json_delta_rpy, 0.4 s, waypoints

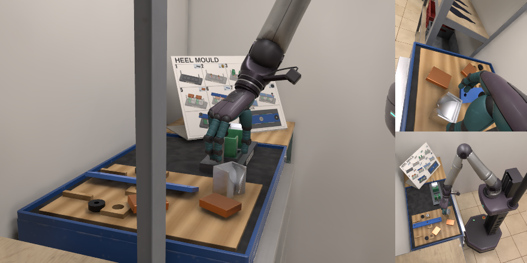R 449 -22 108, 0 0 -100, 52 85 0, 71, tips 15 4 124, 23 90 125, 6 90 125, -10 40 66, -21 39 59. Base. Camera 253 762 357, 32 -91 -25, -94 -34 3

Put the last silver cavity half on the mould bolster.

{"arm": {"position": {"x": 1.1, "y": -1.0, "z": -38.7}, "rotation": {"roll": -0.1, "pitch": -0.4, "yaw": 0.0}, "grip": 0.73, "thumb": {"thumb_x": -0.3, "thumb_y": 0.2, "thumb_z": 0.0}, "index": {"index_x": 0.0, "index_y": -0.1, "index_z": 0.0}, "middle": {"middle_x": 0.0, "middle_y": -0.2, "middle_z": 0.0}, "ring": {"ring_x": 0.0, "ring_y": 0.0, "ring_z": 0.1}, "little": {"little_x": 0.5, "little_y": 0.1, "little_z": -0.6}}}
